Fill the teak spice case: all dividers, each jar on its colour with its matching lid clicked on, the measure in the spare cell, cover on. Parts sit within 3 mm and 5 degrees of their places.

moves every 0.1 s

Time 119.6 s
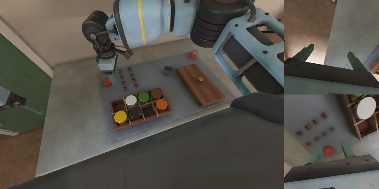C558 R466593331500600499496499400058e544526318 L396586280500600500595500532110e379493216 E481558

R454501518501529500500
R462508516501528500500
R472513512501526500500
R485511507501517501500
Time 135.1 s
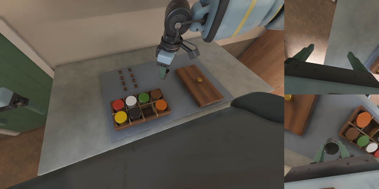C558 R525586331500600500455500411039e598520313 L396588281500600500595500532110e378493217 E481558

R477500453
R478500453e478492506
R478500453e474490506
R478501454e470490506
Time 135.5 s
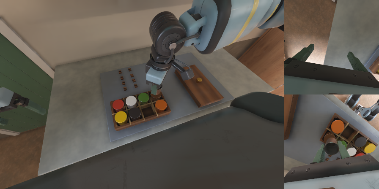C558 R513587307500600500455500411039e589516316 L396588281500600500595500532110e378493217 E481558

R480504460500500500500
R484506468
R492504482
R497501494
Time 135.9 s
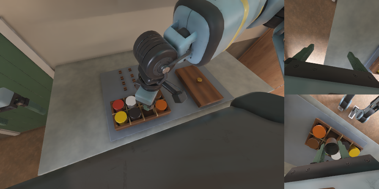C558 R507588293500600500455501411039e578515318 L396588281500600500595500532110e379493217 E481558

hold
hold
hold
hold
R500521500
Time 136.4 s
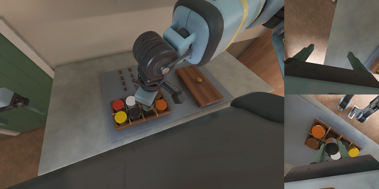C558 R507588293500600500455500411039e577515318 L396588281500600500595500532110e378493217 E481558

R499540500
R499540500e490522506
R500529501e493514503
R501517500
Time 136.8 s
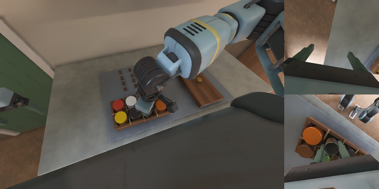C558 R506603293500600500456500410039e574523320 L396588281500600500595500532110e378493217 E481558

R501512500500501500512
hold
R501512500500500498500
hold
